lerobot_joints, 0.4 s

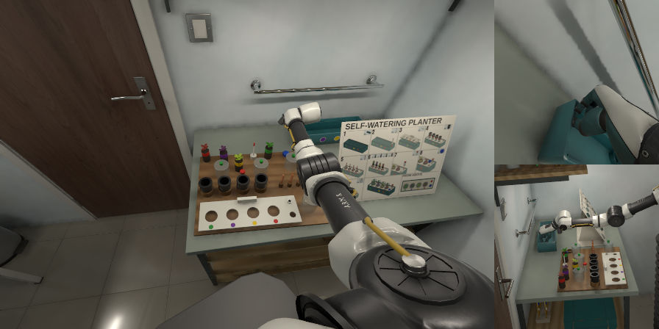R joints 55 30 33 3 -39 -1, 634 -627 69, 9 -32 -94, 92 -34 21, 0, tips 13 41 123, 16 54 125, 6 44 66, -10 41 59, -21 40 54. Torso joints 324. Base. Head -28 45. Camera 87 -47 623, 59 -33 -74, -47 -88 2
{"j1.pos": 54.5, "j2.pos": 30.0, "j3.pos": 33.0, "j4.pos": 3.3, "j5.pos": -38.8, "j6.pos": -0.9, "grip.pos": 0, "thumb_x.pos": 13.3, "thumb_y.pos": 41.2, "thumb_z.pos": 123.4, "index_x.pos": 16.2, "index_y.pos": 54.5, "index_z.pos": 125.5, "middle_x.pos": 6.1, "middle_y.pos": 43.8, "middle_z.pos": 66.3, "ring_x.pos": -9.7, "ring_y.pos": 40.7, "ring_z.pos": 59.2, "little_x.pos": -21.4, "little_y.pos": 40.3, "little_z.pos": 53.6, "t1.pos": 324.4, "forward.pos": 0.0, "left.pos": 0.0, "turn_left.pos": 0.0, "pan.pos": -28.0, "tilt.pos": 45.1}

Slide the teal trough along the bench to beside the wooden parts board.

{"j1.pos": 54.0, "j2.pos": 29.4, "j3.pos": 34.3, "j4.pos": 2.6, "j5.pos": -39.6, "j6.pos": -0.1, "grip.pos": 0, "thumb_x.pos": 15.5, "thumb_y.pos": 39.6, "thumb_z.pos": 123.9, "index_x.pos": 16.4, "index_y.pos": 55.2, "index_z.pos": 125.6, "middle_x.pos": 6.1, "middle_y.pos": 43.8, "middle_z.pos": 70.5, "ring_x.pos": -9.7, "ring_y.pos": 40.7, "ring_z.pos": 62.2, "little_x.pos": -20.6, "little_y.pos": 40.1, "little_z.pos": 56.5, "t1.pos": 324.3, "forward.pos": 18.2, "left.pos": 48.1, "turn_left.pos": 0.0, "pan.pos": -28.0, "tilt.pos": 45.1}
